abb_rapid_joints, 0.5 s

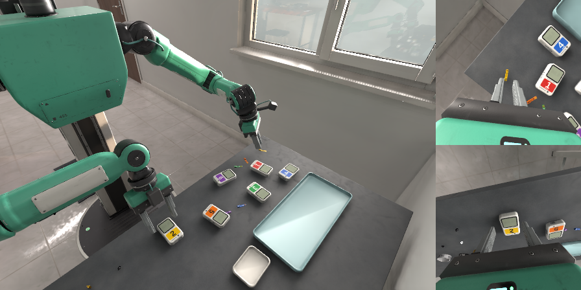R joints 66 22 -87 109 -135 90 -94, 539 -15 43, 36 -1 -93, 1 100 0, 60. L joints 7 51 -10 117 -143 94 54, 515 447 37, 31 18 -93, 50 -87 -1, 20. Torso joints 633. Camera 902 -141 589, -57 53 -63, 70 72 -2
T_ROB_R: MoveAbsJ [65.6,22.2,-86.8,108.8,-134.8,90.1,-93.8], vmax, fine, tool0;
T_ROB_R: g_MoveTo 59.7;
T_ROB_L: MoveAbsJ [7.4,51.5,-10.1,116.6,-143.0,94.0,54.4], vmax, fine, tool0;
T_ROB_L: g_MoveTo 19.6;
Set_torso [632.9];

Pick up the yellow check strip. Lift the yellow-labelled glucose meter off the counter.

T_ROB_R: MoveAbsJ [65.0,21.8,-87.5,107.9,-135.6,89.2,-93.8], vmax, fine, tool0;
T_ROB_L: MoveAbsJ [6.9,51.6,-10.1,114.9,-143.0,92.0,53.0], vmax, fine, tool0;
